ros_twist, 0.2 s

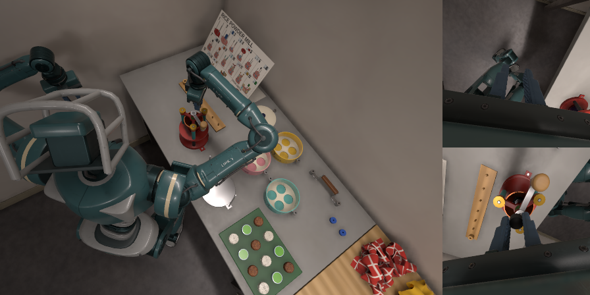R 393 -195 274, 0 0 -100, -100 8 0, 21. L 301 282 231, 0 0 -100, 71 -70 0, 25. Base. Camera -126 -336 1020, 44 2 -90, 23 -97 9

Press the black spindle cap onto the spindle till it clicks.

right_twist: {linear: {x: -0.009, y: 0.036, z: -0.086}, angular: {x: 0.03, y: 0.00, z: 0.29}}
right_gripper: {position: 0.000}
left_twist: {linear: {x: 0.000, y: 0.000, z: 0.000}, angular: {x: 0.00, y: 0.00, z: 0.00}}
left_gripper: {position: 0.025}
cmd_vel: {linear: {x: 0.000, y: 0.000}, angular: {z: 0.00}}
